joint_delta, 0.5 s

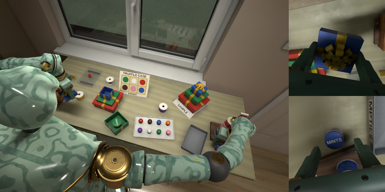R joints 96 78 -103 50 128 -89 9, 419 -702 57, 0 0 -100, 21 98 0, 65. L joints 94 46 -71 128 141 -130 105, 400 174 190, -1 0 -100, 41 91 -1, 70. Torso joints 237. Base. Camera 11 -327 853, 60 12 -79, 27 -96 6

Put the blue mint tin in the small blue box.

R456493497483511547465500 L500500500500500500500499 B500500500
